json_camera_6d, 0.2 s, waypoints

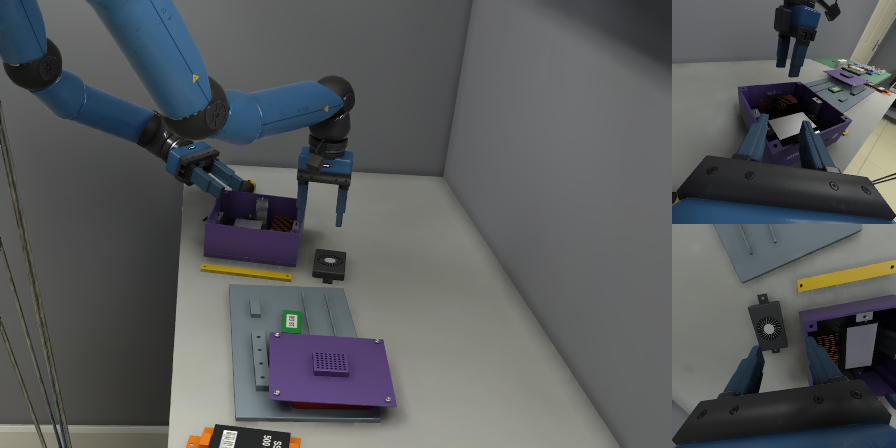R -29 -14 1629, -10 91 40, -99 -11 0, 59. L -211 -72 1741, 75 54 -38, -58 27 -77, 44. Base. Camera 735, 11 -91 -40
{"right": {"position": [-0.029, -0.014, 1.629], "rotation": [-0.046, 0.400, -0.915, -0.994, -0.113, 0.000], "gripper": 0.059}, "left": {"position": [-0.211, -0.072, 1.741], "rotation": [0.312, -0.795, -0.520, -0.581, 0.274, -0.767], "gripper": 0.044}, "base": [0.000, 0.000, 0.000]}

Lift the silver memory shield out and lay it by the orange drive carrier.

{"right": {"position": [-0.074, -0.027, 1.646], "rotation": [-0.045, 0.395, -0.917, -0.993, -0.118, -0.003], "gripper": 0.059}, "left": {"position": [-0.212, -0.066, 1.743], "rotation": [0.327, -0.787, -0.524, -0.581, 0.270, -0.768], "gripper": 0.044}, "base": [0.000, 0.000, 0.000]}
